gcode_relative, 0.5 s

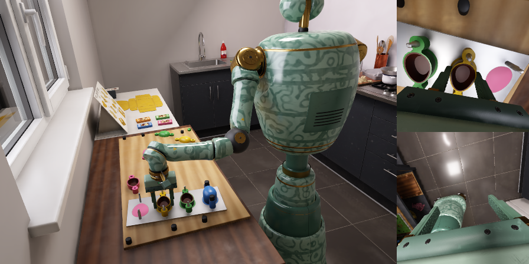R 435 -279 104, 0 0 -100, 0 -100 0, 110. L -126 643 39, 0 0 -100, 9 100 0, 52. Base. Camera -986 704 695, 89 -22 -40, -27 -96 -6

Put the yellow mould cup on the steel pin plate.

T2 G91 G1 X0.6 Y-0.1 Z1.9 A0.1 B-0.1 C0.0 S61.6
